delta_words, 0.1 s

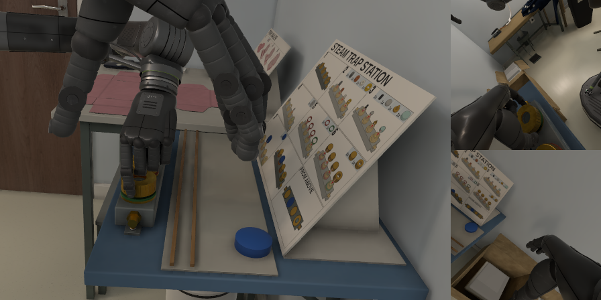R -37 104 261, 0 100 0, 99 0 12, 96, tips 15 -12 123, 21 106 124, 4 106 125, -13 107 122, -28 104 102. L -104 322 574, 0 100 1, 8 -1 100, 37, tips 15 -11 124, 15 -81 126, 6 -45 63, -10 -43 56, -22 -42 51. Base. Camera 386, 5 41 91, 99 -11 0

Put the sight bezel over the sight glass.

R away 1 tipaway 0 L left 1 up 1 ccw 25 open 5t500504500i500495500m500502507r500503505l500503504 B500500500
